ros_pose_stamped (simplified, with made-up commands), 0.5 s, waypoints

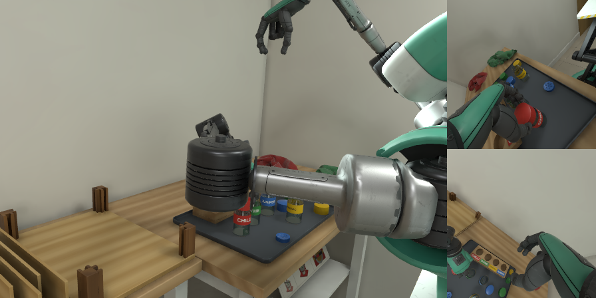R 513 -118 489, -1 -1 -100, 100 0 -1, 45, tips 15 17 124, 24 77 126, 6 77 126, -10 40 66, -21 39 59. L 490 9 99, 1 1 -100, 25 97 1, 37, tips 16 -19 124, 24 -71 125, 5 -71 125, -10 -43 56, -22 -41 51. Base. Camera 7 745 449, 59 -77 -24, -79 -62 5
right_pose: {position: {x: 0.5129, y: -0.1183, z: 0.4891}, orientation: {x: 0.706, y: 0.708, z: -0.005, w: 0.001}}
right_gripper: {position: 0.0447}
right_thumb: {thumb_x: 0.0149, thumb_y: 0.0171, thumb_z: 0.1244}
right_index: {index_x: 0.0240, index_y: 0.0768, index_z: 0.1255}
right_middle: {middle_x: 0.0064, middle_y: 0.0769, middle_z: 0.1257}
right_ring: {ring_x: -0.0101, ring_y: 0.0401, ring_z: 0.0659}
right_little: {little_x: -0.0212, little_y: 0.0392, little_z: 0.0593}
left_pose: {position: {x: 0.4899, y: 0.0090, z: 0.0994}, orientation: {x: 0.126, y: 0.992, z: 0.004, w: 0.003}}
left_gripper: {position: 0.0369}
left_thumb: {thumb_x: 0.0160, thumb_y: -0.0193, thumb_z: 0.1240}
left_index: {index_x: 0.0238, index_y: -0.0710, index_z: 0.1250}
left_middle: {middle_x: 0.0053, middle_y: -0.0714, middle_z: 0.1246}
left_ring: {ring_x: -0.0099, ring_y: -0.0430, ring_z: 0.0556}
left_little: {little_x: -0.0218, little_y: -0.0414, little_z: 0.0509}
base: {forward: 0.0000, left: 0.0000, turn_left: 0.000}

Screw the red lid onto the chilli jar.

right_pose: {position: {x: 0.5150, y: -0.1195, z: 0.4881}, orientation: {x: 0.706, y: 0.708, z: -0.005, w: 0.000}}
right_gripper: {position: 0.0449}
right_thumb: {thumb_x: 0.0147, thumb_y: 0.0171, thumb_z: 0.1244}
right_index: {index_x: 0.0240, index_y: 0.0773, index_z: 0.1255}
right_ring: {ring_x: -0.0102, ring_y: 0.0400, ring_z: 0.0658}
right_little: {little_x: -0.0216, little_y: 0.0391, little_z: 0.0594}
left_pose: {position: {x: 0.4888, y: 0.0086, z: 0.0885}, orientation: {x: 0.601, y: 0.800, z: 0.004, w: 0.000}}
left_gripper: {position: 0.0221}
left_thumb: {thumb_x: 0.0184, thumb_y: -0.0552, thumb_z: 0.1121}
left_index: {index_x: 0.0219, index_y: -0.0551, index_z: 0.1211}
left_middle: {middle_x: 0.0052, middle_y: -0.0547, middle_z: 0.1191}
left_ring: {ring_x: -0.0100, ring_y: -0.0432, ring_z: 0.0552}
left_little: {little_x: -0.0215, little_y: -0.0414, little_z: 0.0510}
